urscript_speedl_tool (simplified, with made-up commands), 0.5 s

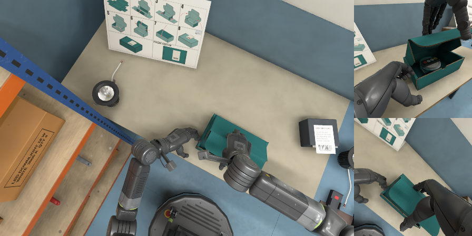R 176 803 70, -5 99 -15, 33 16 93, 96, tips 16 -12 123, 21 105 124, 4 106 125, -12 107 121, -27 102 103. L 68 920 93, 49 84 -24, -59 12 -80, 60, tips 15 -10 125, 22 -85 125, 4 -84 125, -13 -84 121, -27 -87 110. Base. Camera 1762, 1 97 22, 100 -1 0

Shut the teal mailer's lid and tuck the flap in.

right: speedl(in_tool([0.005, -0.027, 0.032, 0.07, 0.00, 0.01]), a=5)
right: rq_move(1)
right: set_thumb([0.000, 0.000, 0.000])
right: set_index([0.000, 0.000, 0.000])
right: set_middle([0.000, 0.000, 0.000])
right: set_ring([0.000, 0.000, 0.000])
right: set_little([0.000, 0.000, 0.000])
left: speedl(in_tool([0.000, 0.000, 0.000, 0.00, 0.00, 0.00]), a=5)
left: rq_move(98)
left: set_thumb([0.000, 0.000, 0.000])
left: set_index([-0.002, -0.001, 0.001])
left: set_middle([0.000, 0.000, 0.000])
left: set_ring([0.000, 0.000, 0.000])
left: set_little([0.000, 0.000, 0.000])
set_base([0.000, 0.000, 0.000])
